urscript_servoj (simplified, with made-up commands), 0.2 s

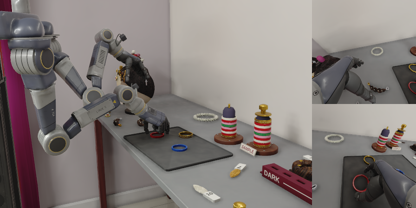R joints -59 18 40 98 -15 -68 41, 514 -3 786, 13 41 -90, 95 -30 0, 45, tips 15 5 124, 15 87 126, 6 43 74, -10 40 66, -22 39 59. L joints -29 49 41 122 -26 -114 1, 474 221 982, 16 -30 -94, -88 -48 0, 96, tips 15 12 123, 21 -106 124, 4 -106 125, -13 -107 122, -28 -104 102. Torso joints 507. Base. Camera 228 -1309 1209, 21 95 -22, 98 -22 -3
right: servoj([-1.0270, 0.3205, 0.6978, 1.7128, -0.2641, -1.1878, 0.7221])
right: rq_move(135)
right: set_thumb([0.015, 0.005, 0.124])
right: set_index([0.015, 0.087, 0.126])
right: set_middle([0.006, 0.043, 0.074])
right: set_ring([-0.010, 0.040, 0.066])
right: set_little([-0.022, 0.039, 0.059])
left: servoj([-0.5037, 0.8544, 0.7176, 2.1245, -0.4607, -1.9875, 0.0227])
left: rq_move(0)
left: set_thumb([0.015, 0.012, 0.123])
left: set_index([0.021, -0.106, 0.124])
left: set_middle([0.004, -0.106, 0.125])
left: set_ring([-0.013, -0.107, 0.122])
left: set_little([-0.028, -0.104, 0.102])
set_torso([0.507])
set_base([0.000, 0.000, 0.0000])

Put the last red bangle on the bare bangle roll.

right: servoj([-1.0302, 0.3069, 0.6979, 1.7021, -0.2601, -1.1679, 0.7323])
right: rq_move(146)
right: set_thumb([0.014, 0.010, 0.125])
right: set_index([0.015, 0.085, 0.126])
right: set_middle([0.006, 0.044, 0.073])
right: set_little([-0.021, 0.039, 0.060])
set_base([0.000, 0.000, 0.0002])
